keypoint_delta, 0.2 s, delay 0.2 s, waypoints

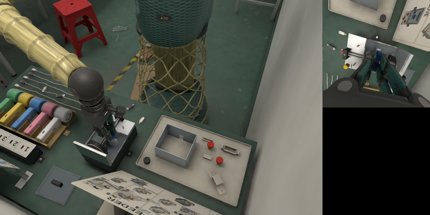R -209 668 415, 0 100 0, -42 0 -91, 13. Base. Camera 815, -3 79 61, 100 4 0

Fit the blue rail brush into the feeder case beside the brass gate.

R500516499498500496502500506 B500500501
